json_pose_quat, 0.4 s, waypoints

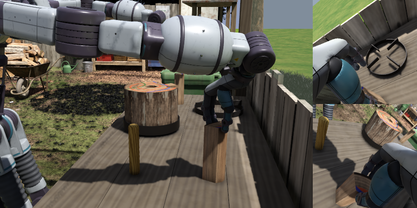R 770 -365 1036, 0 0 -100, -43 90 0, 46, tips 22 25 153, 30 89 154, 6 92 154. L 724 503 1121, 0 0 -100, -99 13 0, 88, tips 21 -4 153, 30 -112 155, 6 -112 154. Base. Camera 563 -1285 1344, 2 97 -26, 100 -2 -1
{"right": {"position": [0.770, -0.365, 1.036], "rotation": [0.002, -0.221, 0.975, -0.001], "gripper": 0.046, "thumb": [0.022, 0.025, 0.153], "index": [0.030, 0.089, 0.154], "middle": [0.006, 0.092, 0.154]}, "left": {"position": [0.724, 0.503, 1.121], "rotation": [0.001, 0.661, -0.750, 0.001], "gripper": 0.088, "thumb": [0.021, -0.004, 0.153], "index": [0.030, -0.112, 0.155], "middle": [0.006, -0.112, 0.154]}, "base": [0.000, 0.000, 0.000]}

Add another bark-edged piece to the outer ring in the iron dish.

{"right": {"position": [0.770, -0.365, 1.034], "gripper": 0.031, "thumb": [0.025, 0.060, 0.144], "index": [0.029, 0.067, 0.148], "middle": [0.006, 0.079, 0.151]}, "left": {"position": [0.736, 0.558, 1.120], "rotation": [-0.001, 0.655, -0.756, 0.002], "gripper": 0.087, "index": [0.030, -0.112, 0.154]}}
